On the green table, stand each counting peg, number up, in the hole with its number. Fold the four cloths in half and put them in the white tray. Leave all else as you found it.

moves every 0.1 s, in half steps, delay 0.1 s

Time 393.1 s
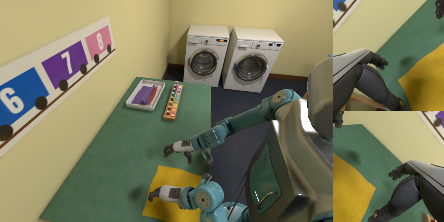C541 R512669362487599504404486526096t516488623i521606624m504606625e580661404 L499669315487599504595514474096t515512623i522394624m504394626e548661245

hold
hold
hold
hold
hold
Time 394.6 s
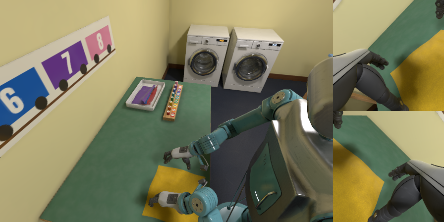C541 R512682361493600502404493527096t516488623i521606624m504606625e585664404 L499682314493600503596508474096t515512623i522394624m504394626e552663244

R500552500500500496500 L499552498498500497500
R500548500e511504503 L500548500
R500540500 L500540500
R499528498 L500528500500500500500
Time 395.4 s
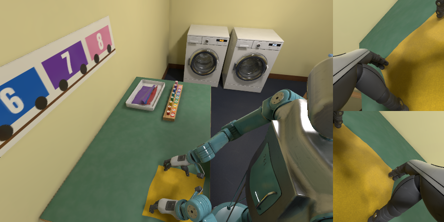C541 R512697361496600502404496527096t516488623i521606624m504606625e590667404 L499697314496600501596504474096t515512623i522394624m504394626e557666243

hold
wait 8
R500504500 L500502500
R500506500 L500504500
R500506500 L500506500
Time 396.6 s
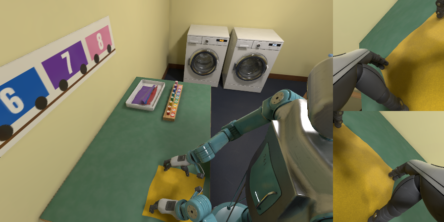C541 R512698361496600502404496527096t516488623i521606624m504606625e590667404 L499698314496600501596504474096t515512623i522394624m504394626e557666243

R500506500 L500506500
R500506500 L500506500
R500504500 L500506500
R500504500
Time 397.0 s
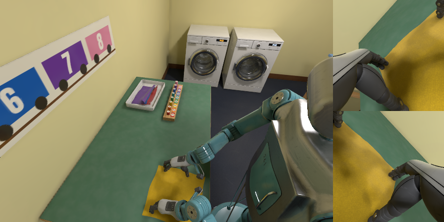C541 R512699361496600502404496527096t516487623i521606624m504606625e590667404 L499699314496600501596504474096t515512623i522394624m504394626e558666242

R500506500 L498502501
R497506502 L497504502
R494506501 L492504503t501500500
R490504504t500502501 L489504502
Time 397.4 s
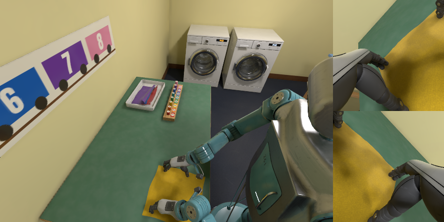C541 R512699361497600501404496527096t515486622i521606624m504606625e590667404 L499699314496600501596504474096t514514622i522394624m504394626e558666243

R490504504t500503501 L489504502t501498501
R489504505 L490502504t501496502
R489504505t500509502i500498501m500498500 L490502504t501491503i500502501m500503500
R489504505t500510503 L489504502i499507502m500501500
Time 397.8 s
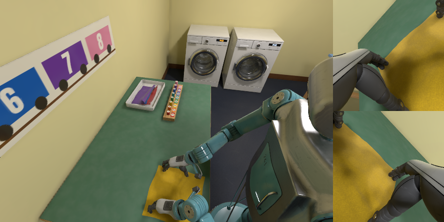C541 R510699362497600501404496527096t515484622i521605624m504605625e589666403 L497699315496600501596504473096t515516622i522394624m504394626e556666244

Ri500497501m500497500 L491504501t500489503i499510502m500502500
R492506505t500511503i500497501m500499500 L491504501t500496502i500503501m500502500
R492506505t500515504i500495502m500498501 L491504501t500494502i501500500m500501500
R490504504t500521504i500493502m500497501 L491504501t500486504i500505500m500505500
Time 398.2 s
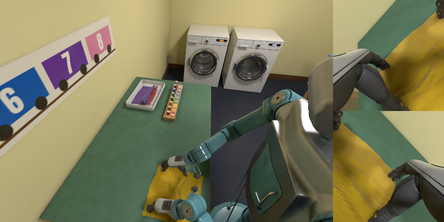C541 R509699362497600501404497526096t515486622i521602625m504602625e588666403 L496699315497600501596503473096t515515622i521401626m504397625e556666244

R490506504t500522504i500492502m500497501 L491504501t500480505i500510501m500505500
R492506505t501519503 L489504502t500480505i499509501m500505500
R492506505 L489506502
R490506506t501514502 L489506502t501484503i500502500
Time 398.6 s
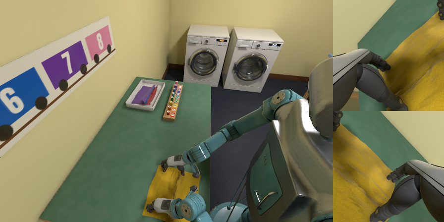C541 R508699362497600501404497526086t514496625i521594628m504599626e587666403 L495699315497600501596503473089t514510624i521410627m504402625e555665245

R492506505t501514501i500499500m500499499 L490504499t501484503i500502499m500502500
R493506504 Lt501484503
Ri500499500m500499500 Lt501486502i500502500m500503500
R498502501500500500500t501512501i500498500m500498500 L498502501500500500500t501486501i500503500m500503500
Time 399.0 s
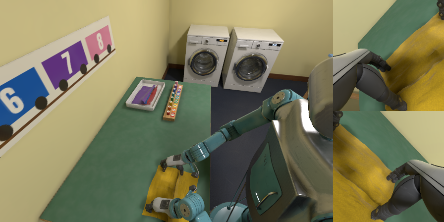C541 R507699362497600501404497526080t515500625i521593628m504597625e587665403 L494699315497600501596503473081t515504625i521413626m504404625e554665246

hold
Rt501510500i500498499m500498500 Lt501490500m500502500
R498502501m500498500 Lt501491500i500503500m500503500
Rt501508500i500499500m500498500 Lt500491500m500504500
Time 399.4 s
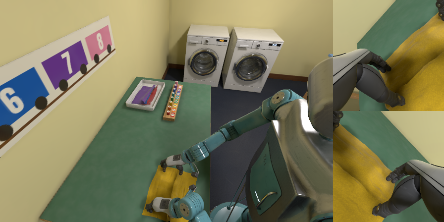C541 R507698362498600501404498526070t515507626i521589627m504595626e587665403 L494699316498600501596502473069t515495626i521416626m504407625e554665246

Rt500507500i500497500m500496500 Lt500506499i501491499m500499500
Rt500490499i500504499m500499500 Lt500508498
Rt500487498 Lt500509498
Rt500486498 Lt500508499
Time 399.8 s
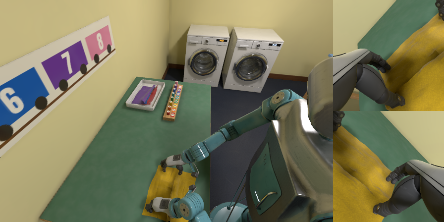C541 R507698362498600501404497526069t515507625i521590627m504593626e587665403 L494699316497600501596503473074t515497625i521409626m504407625e554665246

Rt500490498i500502499 Lt500506499
Rt500497499 Lt500504499
Rt500503501
Lt500501500
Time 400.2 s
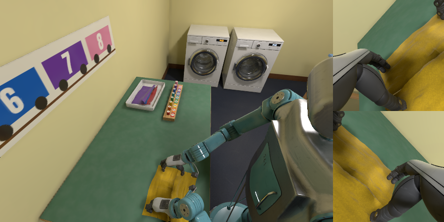C541 R507699362497600501404497526082t515496623i521593626m504593626e587666403 L494699315497600501596503473081t515503624i521407625m504407625e554665246

Rt500504501 Lt501500500
Lt500499500
Rt500503500 Lt500499500
Lt500498501
hold
Rt500502500 Lt500497501
Ri500499500
L500500500
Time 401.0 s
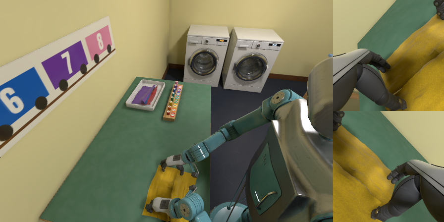C541 R507699362497600501404497526077t515501624i521593625m504593626e587666403 L494699315497600501596503473080t515502624i521407625m504407625e554665246

R500500500501500502500 L500500500501500502500t500497500
R500498500501500506500 L502498499501500506500
R500498500503500508500t500502500i500499500m500499500 L502496499503500508500i500501500m500501500
R502496499503500508500t500504500 L503496498503500508500t500498500i500502500
R503496498501500509500t500501500 L503496498502500511500t500494501i499505501m500502500
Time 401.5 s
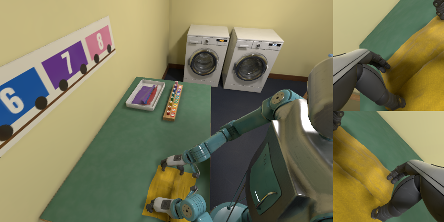C541 R507698362493600502404493526077t515501624i521592625m504593626e588666403 L494698315493600502596507473077t515499624i521408625m504407625e556666245

R504496500502500511500t500502500 L506496499502500511500t500497500i500503500m500503500
R506498499504500510500t500506500i500496500m500498499 L509496499503500508500t500497500m500501500
R506498499501500506500t500504500i500497500m500497500 L506498499501500506500t500502500i500498500
R506500499500500504500t500504500i500495500m500495500 L504500500500500504500t500497500i500503500m500505500
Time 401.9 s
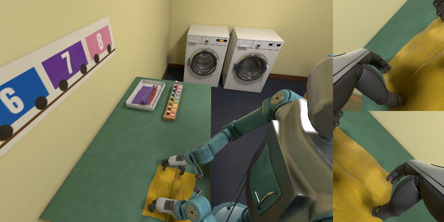C541 R508697362487599504404486526071t515505624i521590625m504591625e590667404 L495697315487599504596514474070t515495625i521411625m504409625e558666243

Rt500503500i500495500m500495500 L504500500t500496500i500505500
R503500498501500502500t500504500i500495500m500495500 L504500500501500502500t500497500i500504500m500505500
R503502498t500504500i500495500m500495500 L503502498t500497500i500504500m500505500
R504502500t500503500i500499500m500499500 L503502498t500496500i500504500m500505500
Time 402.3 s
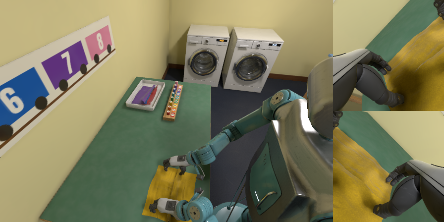C541 R509697362485599504405484526060t515509624i521584625m504585625e592667404 L496697315485599504595516474063t515493625i521415626m504415625e560667242

R504502500t500501500i500499500m500499500 L503502498i500504500m500505500
Rt500505500i500496500m500495500 L503502498t500497500i500505500m500504500
R503502498i500495500m500495500 L503502498t500496500i500504500m500504500
R504502500t500505500i500495500m500495500 L504502500t500496500i500504500m500504500
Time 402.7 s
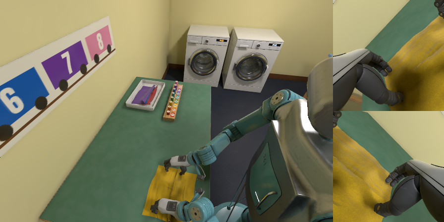C541 R510697361485599504405484526055t515512624i521581625m504582625e592667404 L497697315485599504595516474054t516489625i521420626m504420626e560667241

R504502500t500504500i500495500m500495500 Lt499496500i500504500m500504500
Rt500504500i500495500m500495500 L503502501t500496500i500504500m500504500
R502502499t500504500i500496500m500495500 L503502498t500496500i500504500m500504500
R504502500t500504500i500496500m500496500 L503502498t500495500i500504500m500504500
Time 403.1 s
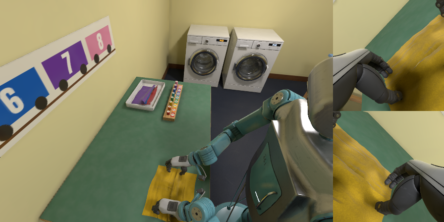C541 R510697361485599504405484526045t515515624i521575625m504575625e593668404 L498698314485599504595516474046t515486625i521425626m504425626e561667241

R504504500t500504500i500496500m500496500 L502502499t500495500i500504500m500503500
Rt500504500i500496500m500496500 L502502499t500495500i500504500m500503500
R502504499t500504500i500496500m500496500 L502502499t500494500i500504500m500503500
R504504500t500504500i500497500m500496500 L502502499t500494500i500503500m500504500
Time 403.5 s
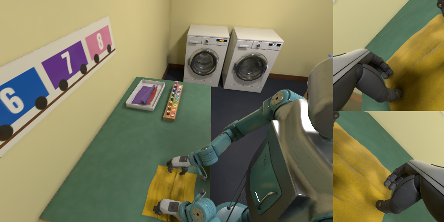C541 R511698361485599504405484526037t515519624i521570625m504570625e593668404 L499698314485599504595516474037t515482625i521430626m504429625e561667241

R504504500t500505500i500497500m500496500 L503502501t500494500i500503500m500504500
Rt500504500i500497500m500496500 L504504500t500494500i500503500m500504500
R502504499t500504500i500496500m500497500 Lt500493500i500504500m500504500
R504504500t500505500i500496500m500497500 L502504499t500498500i500502500m500501500
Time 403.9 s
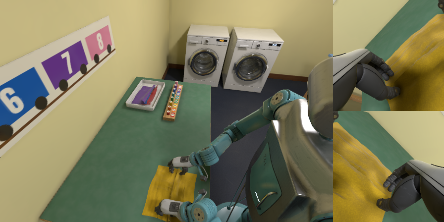C541 R512698361485599504405484526029t515522624i521566625m504566625e594668404 L500698314485599504595516474027t515476625i521434626m504434626e562667240

Rt500505500i500496500m500497500 L502504499t500493498i500505499m500502499
R503504501t500505500i500496500m500496500 L503504498t501489497i500507498m500504499
R503504501t500505500i500495500m500495500 Lt501487497i500508498m500505499
R504504500t500506500i500495500m500495500 L504500500t501490497i500506498m500504499
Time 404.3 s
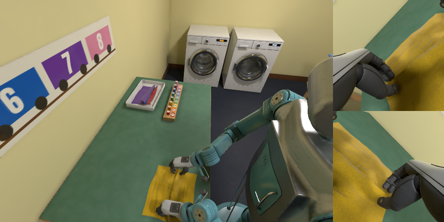C541 R513698360485599504405484526020t515526625i521561626m504562625e594668404 L500698313485599504595516474013t516467623i521440624m504438625e562667240

R504506500t500506500i500494500m500495500 L504500500t499506502i500496502m500499501
R504506500t500506500i500494500m500495500 L504502500t499504503i500499502m500503501
Rt500507500i500494500m500495500 L503502501
R502506499t500507500i500494500m500494500 L503502501t500497501i500505500m500505500
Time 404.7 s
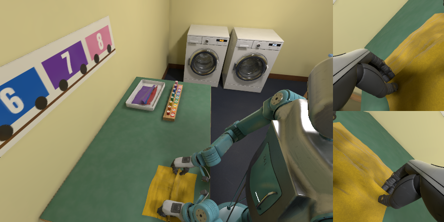C541 R514698360485599504405484526009t515531625i521554626m504555626e595669404 L501698313485599504595516474011t515466624i521441626m504441625e563667239

Rt500503499i500494499m500494500 L502502499t500495500i500506500m500505500
Ri500494499m500494500 Lt500495500i500506500m500505500
Rt501507498m500499499 Lt500495500i500506500m500505500
Rt501513497i500496498m500499498 Lt500494500i500507499m500505500
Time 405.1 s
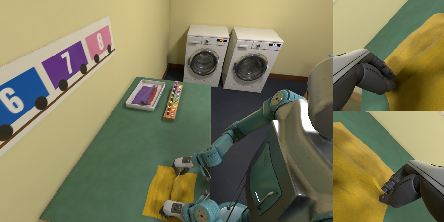C541 R515698360485599504405484526000t515533625i521548625m504549626e595669404 L502698313485599504595516474001t515462625i521446626m504447626e564668239

Rt501518495i499493497m500498497 L500502500t500493500i500507498m500505500
R498504501i499492497 Lt500495498i499505498m500502499
Lt501488496i499508497m500504498
Lt501482494i498511496m501506497
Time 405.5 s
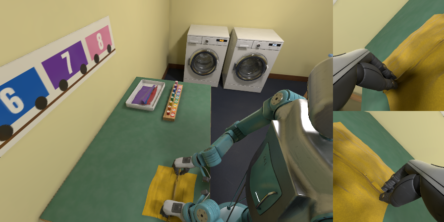C541 R515698360485599504405484526000t515535625i521549625m504550625e595669404 L502698313485599504595516474000t515463626i521450625m504450626e564668239

Lt502480493i499511495
hold
Li499512495
hold
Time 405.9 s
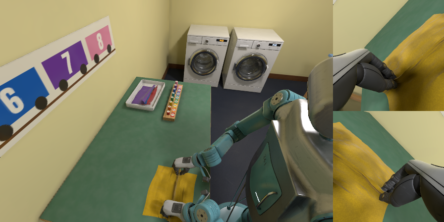C541 R515698360485599504405484526000t515535625i521549625m504550625e595669404 L502698313485599504595516474000t515461625i523450626m505451626e564668239

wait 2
R498502501 L497502499
L498500501
R498500501
R498498501 L498498501
L499496498
R500496500
L500498500
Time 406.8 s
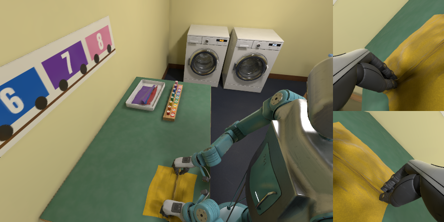C541 R514698360485599504405484526000t515535625i521549625m504551625e595669404 L502698313485599504595516474000t515461625i523450626m505451626e563668239

R500498500 L500498500
R498496501 L500496500
R500492500 L500494500
R500490500 L500490500
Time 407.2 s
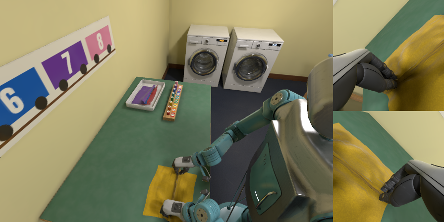C541 R514697360485599504405484526000t515535625i521549625m504551625e595669404 L502697313485599504595516474000t515461625i523450626m505451626e563667239

R500488500 L500486500
R500484500 L500484500
R500482500 L500482500
R500480500e489494505 L500480500
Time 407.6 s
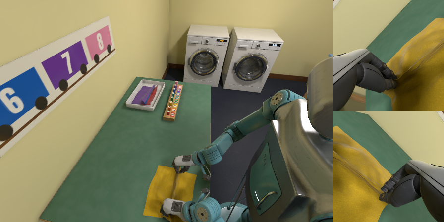C541 R514694360485599504405484526000t515535625i521549625m504551625e594668404 L502694313485599504595516474000t515461625i523450626m505451626e562667240

R500480500 L500480500
R500480500 L500480500
R500482500 L500482500
R500488500 L500488500
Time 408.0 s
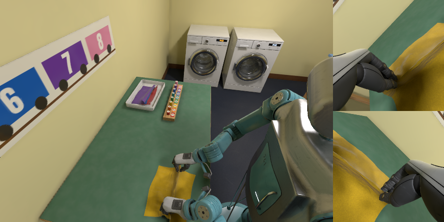C541 R515689360485599504405484526000t515535625i521549625m504551625e592667404 L502690313485599504595516474000t515461625i523450626m505451626e561667240

hold
hold
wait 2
R500496500 L500496500
R500488500501500502500 L500488500501500502500
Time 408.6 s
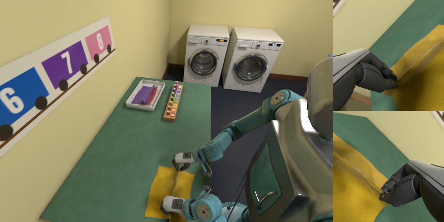C541 R515688360485599504405484526000t515535625i521549625m504551625e592667404 L502689313485599504595516474000t515461625i523450626m505451626e560667240

R500478500501500506500 L500478500501500506500e494494494
R500468500504500510500 L502468499502500511500e493494493
R502460499503500512500 L502460499503500512500
R502454499503500512500 L502454499503500512500
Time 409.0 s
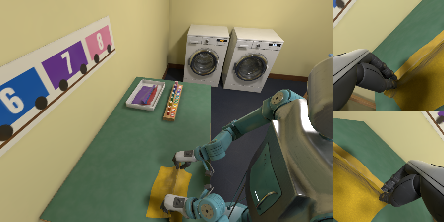C541 R514683360480598506406479526000t515535625i521549625m504551625e591667404 L502683313480598506594521474000t515461625i523450626m505451626e559666240

R500452500503500512500 L500452500503500512500
R497452502503500512500 L497454502503500512500
R487458506505500511500 L487458506503500512500
R478462509505500511500 L478462509503500512500
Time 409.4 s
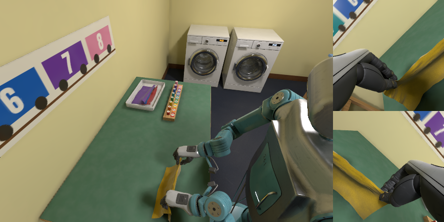C541 R513671361470595508408469525000t515535625i521549625m504551625e588666404 L500672314469595508591532475000t515461625i523450626m505451626e557665240

R468472513504500510500e479484511 L468472513503500508500
R460482516503500508500 L462480514501500506500
R457488518501500506500 L458486517501500506500
R457488518500500504500 L457490518501500506500
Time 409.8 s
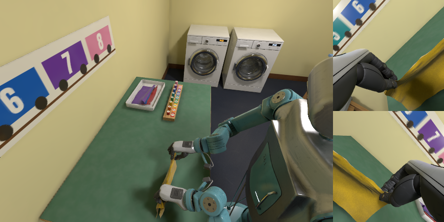C541 R506667363465593510410463525000t515535625i521549625m504551625e585663406 L493667317465593509590537475000t515461625i523450626m505451626e554664243

R457490518500498504500 L457490518501500506500
R457490518501498506500 L458490517e475490516
R458492519501500506500 L457490518503500505500e475488516
R457492518500500504500 L457490518
